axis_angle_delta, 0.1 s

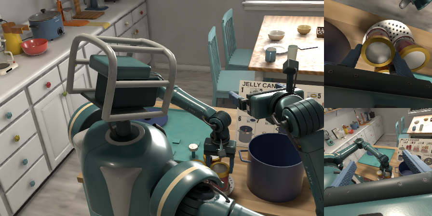R 290 -205 1454, 45 86 -24, 89 -46 1, 110. L 428 40 986, 0 0 -100, -57 82 0, 73. Base. Camera -344 -677 1876, 51 69 -51, 78 -63 -8

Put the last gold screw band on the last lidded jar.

right position: 0.0 0.0 0.0
left position: 0.0 0.1 0.0; rotation: 0.22 0.38 -0.90 0.8; gripper: 8.8
base: 0.0 0.0 0.0
